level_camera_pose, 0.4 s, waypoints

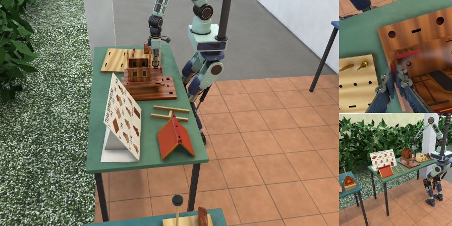R -54 1013 1770, 1 100 0, 12 0 -99, 6. Base. Camera 1903, 2 63 78, 100 -4 0
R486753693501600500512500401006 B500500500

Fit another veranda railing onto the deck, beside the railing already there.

R486756692500600501511501401000
